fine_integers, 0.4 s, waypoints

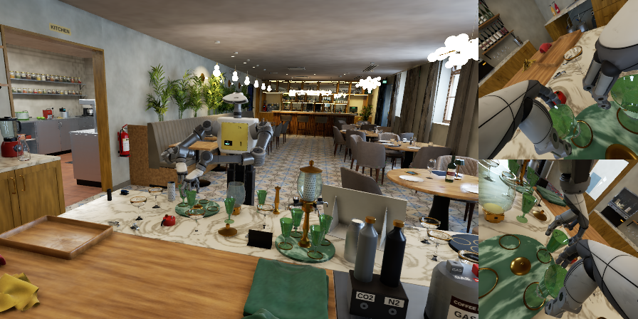R 639 -174 148, 1 0 -100, 87 50 0, 77, tips 11 4 134, 25 98 135, 7 98 136, -11 43 71. L 743 -76 145, -3 0 -100, -86 50 3, 77, tips 11 -4 134, 26 -98 136, 7 -97 135, -11 -43 71. Base. Camera 2233 650 702, -94 -27 -21, -28 96 3
63927,-17414,14816,15657,27135,-8,7739,1099,420,13399,2543,9787,13533,680,9770,13562,-1096,4307,7110,74318,-7606,14451,15541,-27039,-279,7744,1096,-394,13379,2606,-9766,13564,688,-9749,13509,-1062,-4315,7112,0,0,0

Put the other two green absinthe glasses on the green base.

64126,-16864,17128,15552,27215,-4,8315,1098,120,13399,2543,10087,13533,680,10070,13562,-1100,4354,7044,73557,-6175,17847,15541,-27036,-281,8320,1096,-94,13379,2606,-10066,13564,687,-10049,13509,-1066,-4363,7046,-3,-2,-1
